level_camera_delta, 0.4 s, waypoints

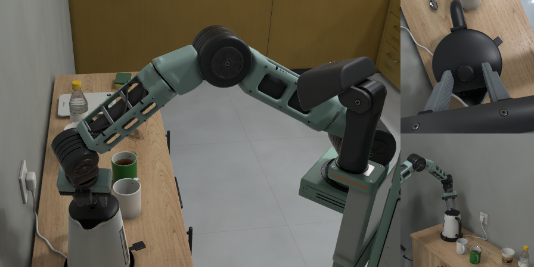R -222 798 951, 1 90 43, 100 0 -1, 44. Camera 1045, 2 54 84, 100 -4 0

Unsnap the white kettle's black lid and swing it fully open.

R500505502500500500460
